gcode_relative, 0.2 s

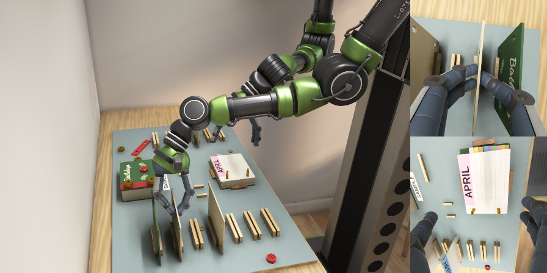R 419 -17 970, 15 0 -99, -99 -1 -15, 119, tips 0 -69 145, 12 68 147, -12 67 147. L 641 218 931, 0 47 -88, 100 0 0, 0, tips 0 7 145, 12 -8 147, -12 -8 146. Base. Camera 726 867 1484, -21 -85 -48, -97 23 1

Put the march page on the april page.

T1 G91 G1 X1.6 Y3.2 Z3.5 A0.3 B-1.5 C0.0 S119.4
T2 G91 G1 X-0.1 Y0.2 Z7.5
T2 M100 (thumb) 0.0 -2.0 -1.7
T2 M100 (index) 0.0 1.4 -1.5
T2 M100 (middle) 0.0 2.0 -1.6
